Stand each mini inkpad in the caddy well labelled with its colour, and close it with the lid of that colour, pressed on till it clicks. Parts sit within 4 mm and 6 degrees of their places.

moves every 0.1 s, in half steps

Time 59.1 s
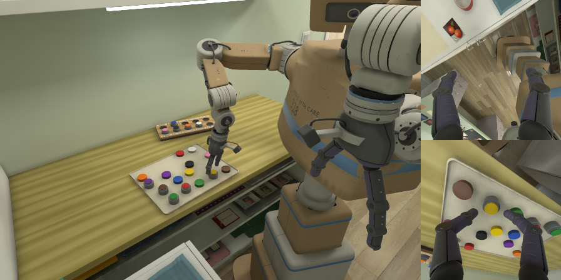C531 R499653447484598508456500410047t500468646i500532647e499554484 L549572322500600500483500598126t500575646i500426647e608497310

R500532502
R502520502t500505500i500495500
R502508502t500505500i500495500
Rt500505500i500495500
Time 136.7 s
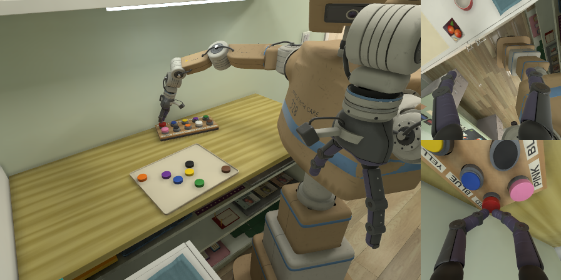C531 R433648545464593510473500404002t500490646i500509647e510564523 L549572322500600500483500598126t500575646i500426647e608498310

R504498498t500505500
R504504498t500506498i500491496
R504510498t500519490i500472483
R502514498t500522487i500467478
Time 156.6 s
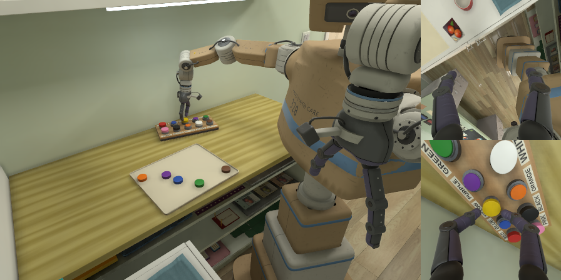C531 R461649555488599503473500404035t500474646i500526647e518561533 L549572322500600500483500598126t500575646i500426647e608497310

R502488496t500506500i500494500
Rt500506500i500494500
Rt500506500i500494500
Rt500506500i500494500
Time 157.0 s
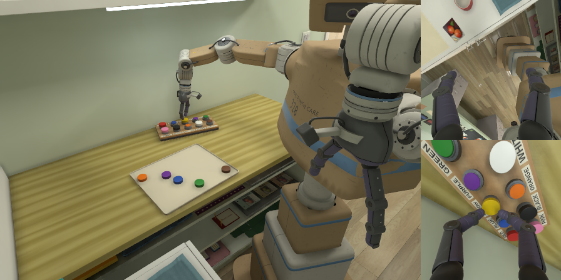C531 R461648555488599503473500404022t500481646i500520647e517560533 L549572322500600500483500598126t500575646i500426647e608497310

Rt500506500i500494500
Rt500506500i500494500
Rt500506500i500494500
Rt500506500i500494500
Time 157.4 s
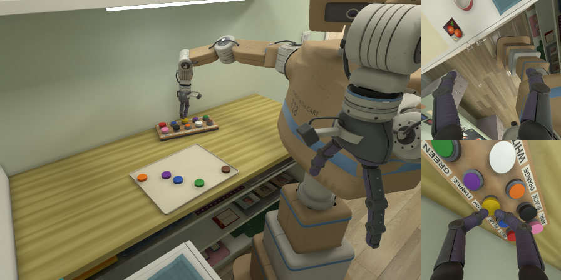C531 R461648555488599503473500404008t500488646i500513647e517560533 L549572322500600500483500598126t500575646i500426647e608497310

Rt500506500i500494500
Rt500506500i500494500
R504502498500500498500i500494500
R506508497500498496500t500505498i500492497
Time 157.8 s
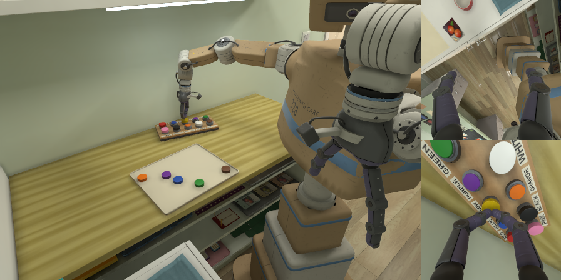C531 R461649555490599503473500404000t500494647i500508648e517561532 L549572322500600500483500598126t500575646i500426647e608497310

R504512498t500518490i500473485
R504516500500500498500t500512494i500482491
R504520500t500525484i500464475
R504524500t500536472i500451455
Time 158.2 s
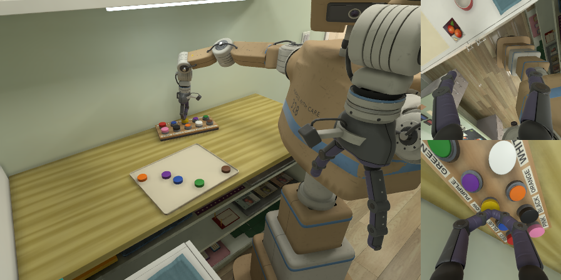C531 R461650555490599503474500404000t500496645i500506646e514563530 L550573322500600500483500598126t500575646i500426647e608497310

R504524502t500537470i500450451
Ri500450453
hold
hold
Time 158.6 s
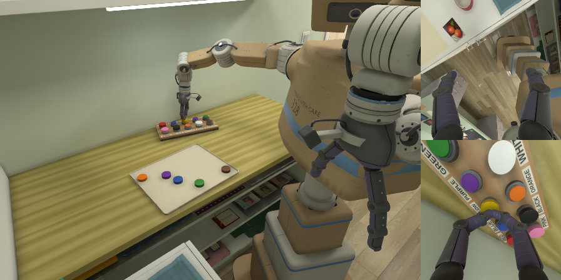C531 R461650554490599503473500404000t500497644i500506645e514563529 L549573321500600500483500598126t500575646i500426647e607497310

R506508501t500535472i500451454
R506492501t500522484i500463472
R506482503t500494498i500496495
R504472498t500473502i500523501
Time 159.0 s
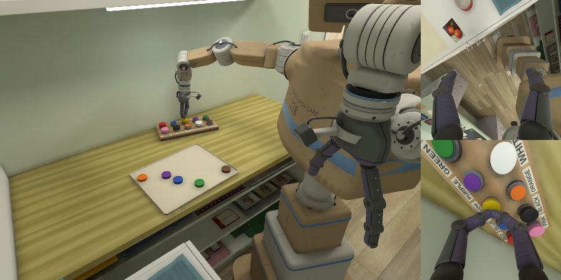C531 R461648555491600503474500404000t500493644i500505644e515561530 L549572322500600500483500598126t500575646i500426647e608497310

R504464478t500473502i500527502
R502462456
R497470428500498498500i500513501
R495482410t500497500
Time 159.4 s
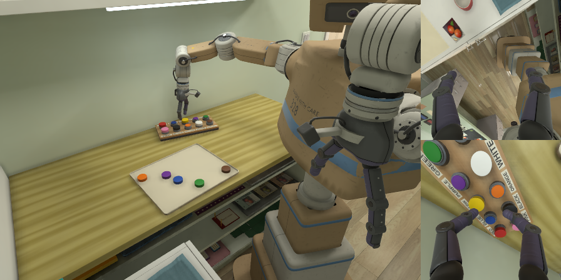C531 R460642543491600503475500403046t500468646i500531647e517557533 L549572322500600500483500598126t500575646i500426647e608497310

R494490398500498498500
R494492396498498496500
R494494392498498496500e472490464
R493496390
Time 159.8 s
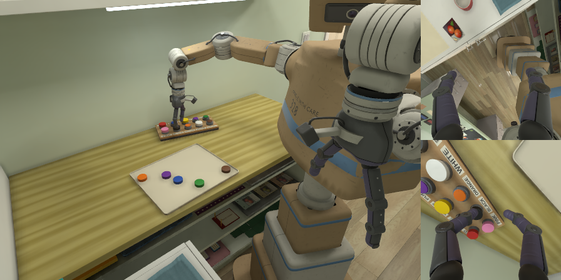C531 R458641524493600502476500403047t500467646i500532647e514555528 L549572322500600500483500598126t500575646i500426647e608498310

R494496392500498498500
R496498396498496496500
R494498396e466492441
R494496392498498498500e465490429 Le494498499
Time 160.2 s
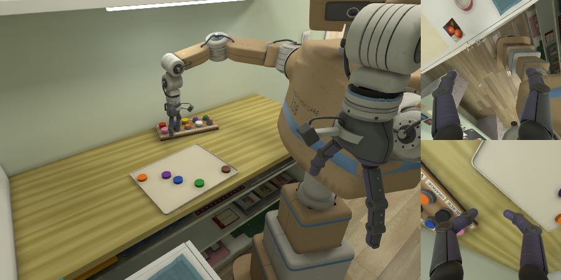C531 R456641498495600501477500403047t500467646i500532647e507554518 L549572322500600500482500598126t500575646i500426647e608497310

R494496392500498498500e469496425
R494498394500498496500
R492496394498498498500
R494502396498496498500
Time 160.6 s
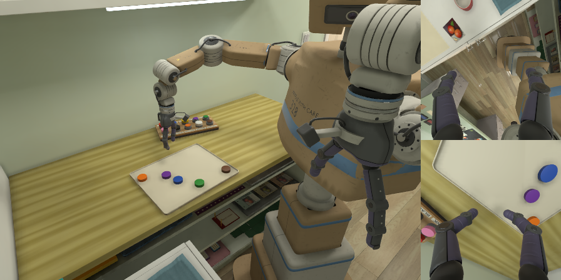C531 R454641474497600501479500402047t500467646i500532647e501554501 L549572322500600500483500598126t500575646i500426647e608498310

R496512396
R494518400498498498500
R494528416498498498500
R495534432500498498500
